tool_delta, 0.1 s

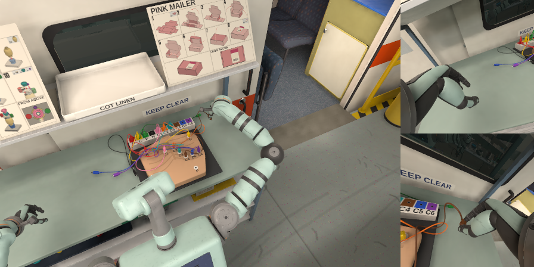R 31 944 912, -27 96 3, 11 0 99, 1, tips 12 30 105, 13 50 106, 6 37 53. L -578 896 381, 33 91 26, 62 0 -79, 16, tips 13 -19 104, 13 -59 105, 5 -36 62. Base. Camera 1096, -1 76 65, 100 2 0

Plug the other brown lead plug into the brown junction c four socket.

R560506519499517488499t503523490i505476489m500500500 L500500500t500500500i500501500m500500500 B500500500
